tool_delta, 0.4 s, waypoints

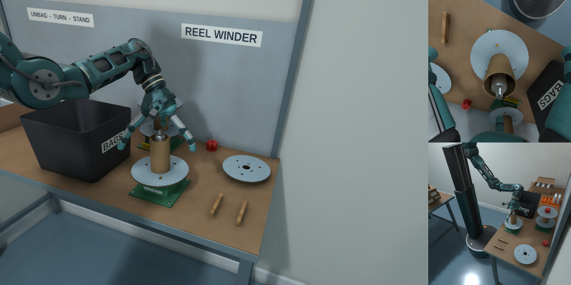R -131 347 641, 0 100 -1, -90 0 44, 148, tips 0 -108 135, 94 54 137, -95 55 137. Base. Camera 514, 4 46 89, 100 -8 0

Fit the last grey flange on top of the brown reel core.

R501500468t500504503i496498502m504498502 B500500500
